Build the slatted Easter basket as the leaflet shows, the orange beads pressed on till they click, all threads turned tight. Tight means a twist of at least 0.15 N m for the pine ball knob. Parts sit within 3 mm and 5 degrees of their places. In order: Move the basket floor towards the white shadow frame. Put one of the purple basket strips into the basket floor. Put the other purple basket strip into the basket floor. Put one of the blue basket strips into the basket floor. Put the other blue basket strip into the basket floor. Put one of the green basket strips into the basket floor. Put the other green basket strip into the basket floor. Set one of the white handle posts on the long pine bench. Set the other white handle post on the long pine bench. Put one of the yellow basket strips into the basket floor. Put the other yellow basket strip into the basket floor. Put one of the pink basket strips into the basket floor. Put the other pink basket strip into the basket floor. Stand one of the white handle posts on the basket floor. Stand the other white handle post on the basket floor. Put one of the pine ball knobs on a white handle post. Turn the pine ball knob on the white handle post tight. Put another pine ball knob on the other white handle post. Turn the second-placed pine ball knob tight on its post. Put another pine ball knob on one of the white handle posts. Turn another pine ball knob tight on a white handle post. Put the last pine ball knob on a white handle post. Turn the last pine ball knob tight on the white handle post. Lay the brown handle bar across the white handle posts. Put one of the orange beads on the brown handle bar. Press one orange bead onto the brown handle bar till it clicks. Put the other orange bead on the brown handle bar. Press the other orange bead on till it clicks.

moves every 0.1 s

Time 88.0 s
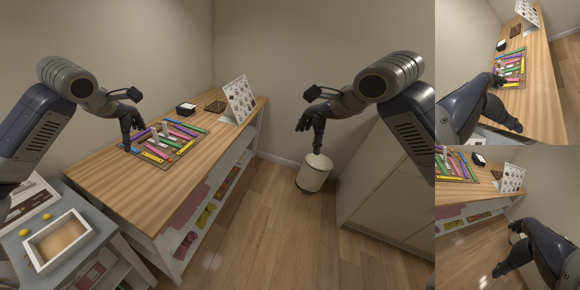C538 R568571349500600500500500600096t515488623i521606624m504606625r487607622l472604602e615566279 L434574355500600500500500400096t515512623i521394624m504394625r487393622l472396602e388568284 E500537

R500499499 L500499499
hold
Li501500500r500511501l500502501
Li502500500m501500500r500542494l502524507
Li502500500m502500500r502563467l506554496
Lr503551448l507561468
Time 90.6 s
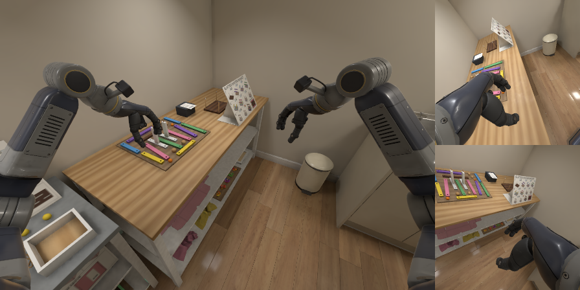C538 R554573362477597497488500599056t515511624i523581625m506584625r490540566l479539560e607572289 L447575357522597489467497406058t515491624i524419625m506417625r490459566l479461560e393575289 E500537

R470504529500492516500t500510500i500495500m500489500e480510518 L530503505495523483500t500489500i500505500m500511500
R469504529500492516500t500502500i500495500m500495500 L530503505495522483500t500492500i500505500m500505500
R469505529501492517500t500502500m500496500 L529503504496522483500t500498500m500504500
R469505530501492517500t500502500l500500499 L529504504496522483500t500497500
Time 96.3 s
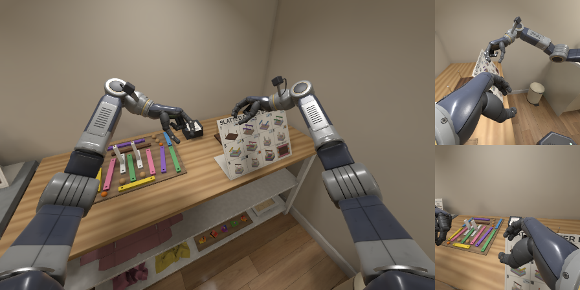C538 R520578393431570482462486592036t515521624i523572625m506572625r490540566l478539560e574576304 L471577360546576454419514443036t515478625i524427625m507427625r490460566l479461560e413580302 E500537

B544441532
R499500499 B543441532
B543442532
B543442531
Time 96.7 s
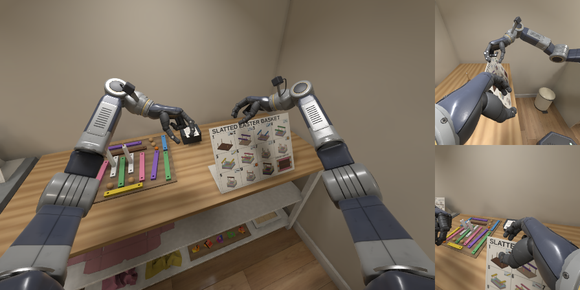C538 R520578393431570482462486592036t515521624i523572625m506572625r490540566l478539560e574577304 L471577360546576454419514443036t515478625i524427625m507427625r490460566l479461560e413580302 E500537

B542443531
B541445530
B539446529
B538447529
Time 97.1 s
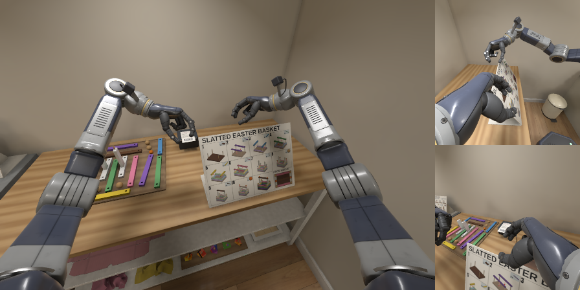C538 R520578393431570482463486592036t515521624i523572625m506572625r490540566l478539560e574576304 L471577360546576453419514443036t515478625i524427625m507427625r490460566l479461560e413580302 E500537

B538449528
B537450527
B535452526
B533454525
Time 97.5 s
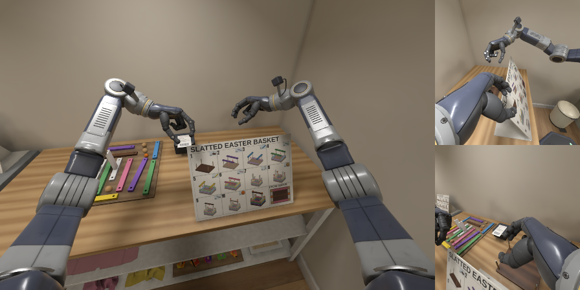C538 R520578393431570482463486592036t515521624i523572625m506572625r490540566l478539560e574576305 L471577360546576453419514443036t515478625i524427625m507427625r490460566l479461560e413580302 E500537

B532456524
B531457523
B529459522
B527462521
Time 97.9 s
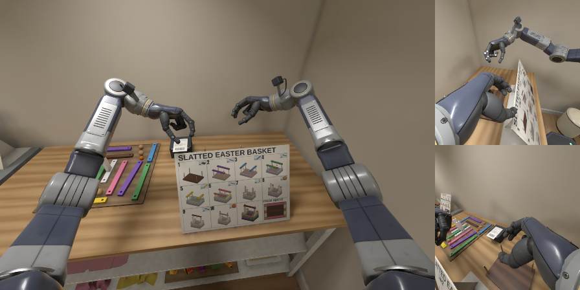C538 R520578393431570482463486592036t515521624i523572625m506572625r490540566l478539560e575577305 L471577360546576454419514443036t515478625i524427625m507427625r490460566l479461560e413580303 E500537

B526465519
B524467518
B522469517
B520472515
